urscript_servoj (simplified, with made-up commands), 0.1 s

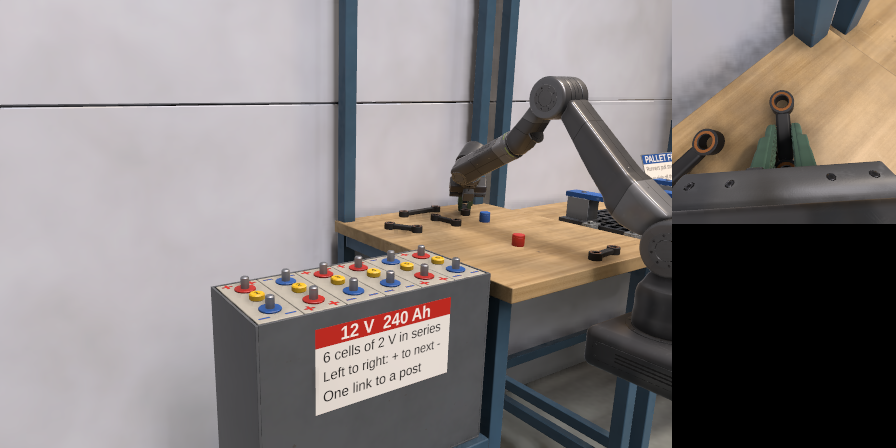R joints 0 55 63 -38 39 65, 803 -137 868, 47 -38 -80, -64 -77 0, 17. Torso joints 353. Base. Camera -478 1168 1236, 82 -52 -23, -53 -85 0
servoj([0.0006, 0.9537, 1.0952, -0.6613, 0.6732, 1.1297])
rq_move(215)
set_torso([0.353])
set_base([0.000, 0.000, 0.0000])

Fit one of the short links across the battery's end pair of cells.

servoj([-0.0036, 0.9289, 1.0812, -0.6318, 0.7044, 1.0917])
rq_move(255)
set_base([0.000, 0.000, -0.0002])
